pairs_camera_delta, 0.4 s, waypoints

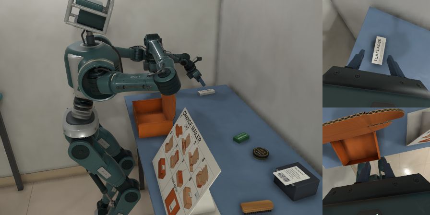R -35 -112 1441, 2 88 48, 21 46 -86, 34. L 259 -165 1977, 55 62 55, 33 44 -83, 66. Base. Camera 1649, -2 -88 -47

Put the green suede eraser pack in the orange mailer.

R: position x=+0 y=+0 z=+0 rotation rx=+0.2 ry=+0.0 rz=-0.1 | L: position x=+28 y=+4 z=-4 rotation rx=+0.1 ry=+0.0 rz=-0.1 | base forward=+0 left=+0 turn_left=+0.0
